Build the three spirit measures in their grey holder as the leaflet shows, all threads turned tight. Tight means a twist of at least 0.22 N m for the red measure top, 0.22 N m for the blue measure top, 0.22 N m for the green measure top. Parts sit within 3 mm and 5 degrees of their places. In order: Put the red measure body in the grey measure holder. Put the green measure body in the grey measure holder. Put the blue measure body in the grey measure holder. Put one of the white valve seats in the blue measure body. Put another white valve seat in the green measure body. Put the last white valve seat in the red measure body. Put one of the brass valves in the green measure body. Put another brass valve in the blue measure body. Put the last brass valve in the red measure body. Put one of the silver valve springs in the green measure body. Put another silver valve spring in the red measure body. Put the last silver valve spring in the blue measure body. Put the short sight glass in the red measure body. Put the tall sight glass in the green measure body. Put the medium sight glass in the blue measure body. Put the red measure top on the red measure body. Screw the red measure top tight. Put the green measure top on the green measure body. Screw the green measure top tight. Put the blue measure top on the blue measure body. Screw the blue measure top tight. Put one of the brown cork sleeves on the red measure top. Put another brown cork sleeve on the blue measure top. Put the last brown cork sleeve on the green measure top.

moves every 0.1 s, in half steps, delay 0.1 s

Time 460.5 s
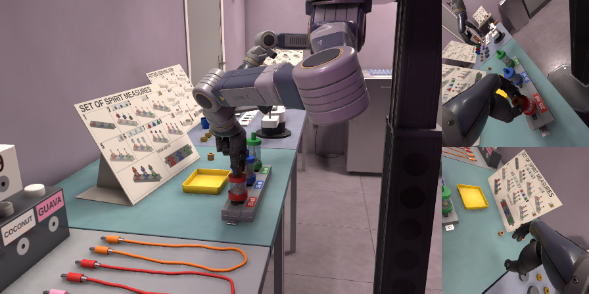C516 R514564604500600499406500465052t515513624i524580625m507581625r490540566l478539560e612518638 L508581485502600500475500403014t515469624i524440625m506440625r490458556l478459551e540520398

Lt500502500i500499500m500498500
Lt500503500i500497500m500497500
Lt500503500i500496500m500496500
Lt500505500i500492500m500492500r500501502l500501501
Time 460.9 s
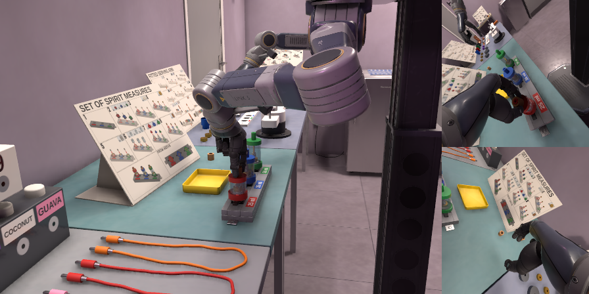C516 R515563604500600499406500465052t515513624i524580625m507581625r490540566l478539560e612518638 L508581485502600499475500403020t515472624i524437626m506438625r490458556l478459551e540520398

Lt500503500i500494500r500503503l501503503
Lr500501506l501502505
Lr500501504
Lr500500503
